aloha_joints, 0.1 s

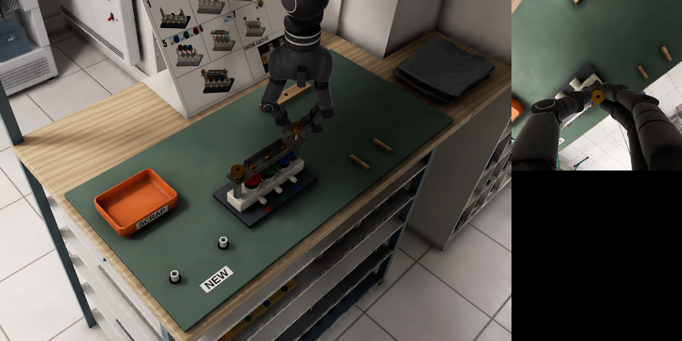R joints 128 22 -128 109 -60 28 -48, 718 -93 140, -4 -3 -100, -77 -64 5, 12, tips 0 -19 176, 15 16 178, -15 16 177. Torso joints 605. Base. Camera 297 534 785, 44 -54 -72, -75 -66 4
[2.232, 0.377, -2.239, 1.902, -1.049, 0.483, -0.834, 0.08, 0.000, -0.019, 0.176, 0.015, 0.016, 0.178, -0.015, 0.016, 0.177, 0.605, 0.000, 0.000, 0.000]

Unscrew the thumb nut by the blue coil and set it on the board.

[2.250, 0.382, -2.228, 1.900, -1.064, 0.504, -0.827, 0.00, 0.000, -0.007, 0.172, 0.015, 0.004, 0.174, -0.015, 0.006, 0.174, 0.605, 0.000, 0.000, 0.000]
